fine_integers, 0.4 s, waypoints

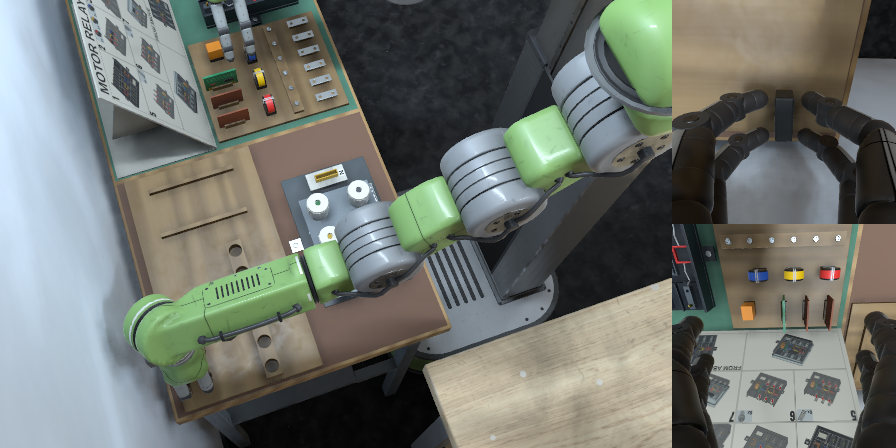R 415 -330 208, 0 0 -100, 0 100 0, 126, tips 18 -74 147, 18 74 147, -18 74 147, -18 -74 147. L 646 189 44, 0 0 -100, 1 100 0, 26, tips 18 21 147, 18 -21 146, -18 -21 146, -18 21 146. Base. Camera 513 488 1261, -13 -35 -93, -94 33 1
41504,-33011,20838,3,31382,-58,12610,1842,-7385,14667,1842,7366,14673,-1842,7366,14673,-1842,-7366,14673,64605,18938,4378,-113,-31409,1,2611,1805,2118,14690,1842,-2092,14631,-1842,-2082,14638,-1842,2061,14645,0,0,0

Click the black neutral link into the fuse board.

41495,-33024,20835,2,31385,-58,12610,1842,-7381,14669,1842,7362,14675,-1842,7362,14674,-1842,-7362,14674,64528,18931,4079,-105,-31410,0,2621,1807,2137,14695,1842,-2124,14640,-1842,-2108,14646,-1842,2088,14653,1,-4,-1
